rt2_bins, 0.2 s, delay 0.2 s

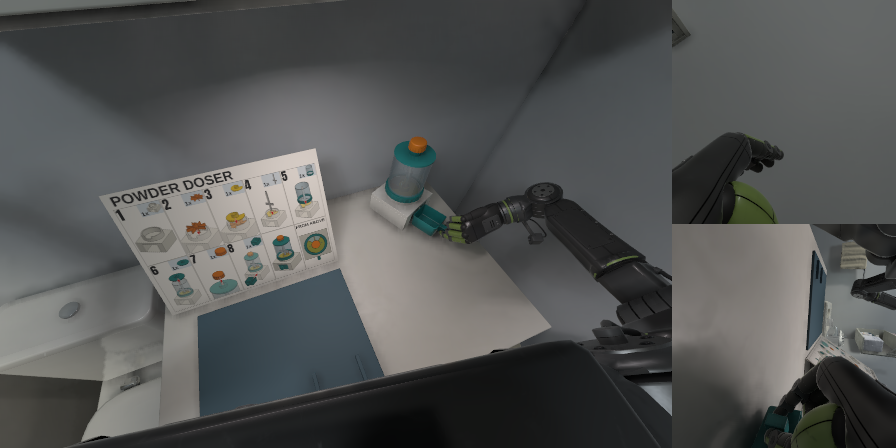R 424 -387 868, 61 43 -67, -58 81 -1, 2, tips 17 34 124, 18 58 126, 6 45 62, -10 43 56, -22 42 51. L 327 545 1350, 82 -55 17, -48 -81 -33, 96, tips 15 12 123, 21 -106 124, 4 -106 125, -13 -107 122, -28 -104 102. Base. Head -10 53. Camera 93 -13 1420, 59 -11 -80, -18 -98 0

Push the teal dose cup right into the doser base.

0 132 130 128 128 128 128 255 128 128 128 128 128 128 128 128 128 128 128 128 128 128 128 128 128 128 128 128 128 0 128 128 128 128 128 128 128 128 128 128 128 128 128 128 128 128 128 128 128 128
